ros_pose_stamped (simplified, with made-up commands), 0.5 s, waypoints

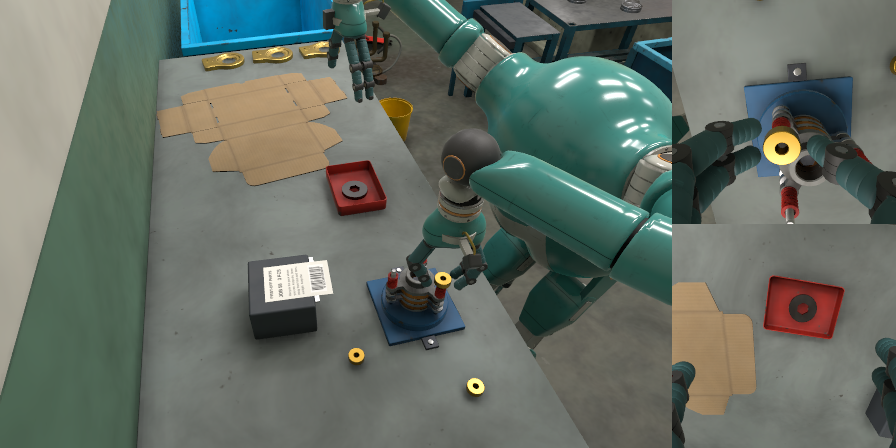R 400 -258 272, 0 0 -100, 0 100 0, 126, tips 0 -75 146, 12 74 147, -12 74 147. L 430 158 123, 1 1 -100, 95 -32 1, 33, tips 0 26 145, 12 -24 146, -12 -24 147. Base. Camera 778 530 715, -29 -66 -70, -91 42 -1
right_pose: {position: {x: 0.4002, y: -0.2585, z: 0.2716}, orientation: {x: -0.001, y: -1.000, z: 0.000, w: 0.000}}
right_gripper: {position: 0.1261}
right_thumb: {thumb_x: 0.0000, thumb_y: -0.0749, thumb_z: 0.1456}
right_index: {index_x: 0.0115, index_y: 0.0737, index_z: 0.1467}
right_middle: {middle_x: -0.0115, middle_y: 0.0737, middle_z: 0.1467}
left_pose: {position: {x: 0.4296, y: 0.1582, z: 0.1227}, orientation: {x: -0.814, y: -0.581, z: -0.008, w: 0.000}}
left_gripper: {position: 0.0328}
left_thumb: {thumb_x: 0.0000, thumb_y: 0.0256, thumb_z: 0.1452}
left_index: {index_x: 0.0115, index_y: -0.0242, index_z: 0.1461}
left_middle: {middle_x: -0.0115, middle_y: -0.0243, middle_z: 0.1466}
base: {forward: 0.0000, left: 0.0000, turn_left: 0.000}

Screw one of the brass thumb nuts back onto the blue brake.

right_pose: {position: {x: 0.4000, y: -0.2587, z: 0.2717}, orientation: {x: -0.001, y: -1.000, z: 0.000, w: 0.000}}
left_pose: {position: {x: 0.4287, y: 0.1600, z: 0.1237}, orientation: {x: -0.349, y: -0.937, z: -0.003, w: -0.004}}
left_gripper: {position: 0.0332}
left_thumb: {thumb_x: 0.0000, thumb_y: 0.0257, thumb_z: 0.1452}
left_index: {index_x: 0.0115, index_y: -0.0240, index_z: 0.1461}
left_middle: {middle_x: -0.0115, middle_y: -0.0241, middle_z: 0.1465}
base: {forward: 0.0000, left: 0.0001, turn_left: 0.000}
